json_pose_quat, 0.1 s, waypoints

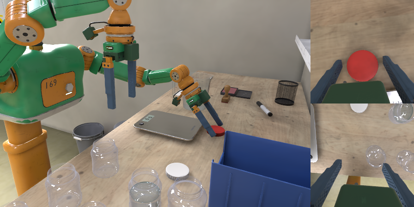R 397 -42 195, 0 0 -100, 0 -100 0, 80. L 579 256 18, 64 -3 -77, -5 -100 0, 80. Camera 715 -507 399, -41 84 -37, 90 44 1
{"right": {"position": [0.397, -0.042, 0.195], "rotation": [0.001, 1.000, 0.001, -0.001], "gripper": 0.080}, "left": {"position": [0.579, 0.256, 0.018], "rotation": [0.007, 0.940, -0.024, 0.342], "gripper": 0.080}}

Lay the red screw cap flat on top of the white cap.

{"right": {"position": [0.396, -0.042, 0.194], "rotation": [0.000, 1.000, 0.001, 0.000]}, "left": {"position": [0.581, 0.257, 0.017], "rotation": [0.007, 0.939, -0.023, 0.342]}}
